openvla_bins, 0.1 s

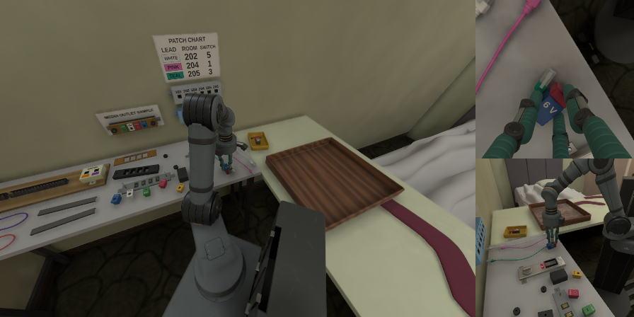R -54 51 850, 0 72 69, 52 59 -62, 34. Base. Head -69 44. Camera 1558, 0 -72 -69

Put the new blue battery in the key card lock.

128 125 125 128 128 128 0 128 128 128 128 128
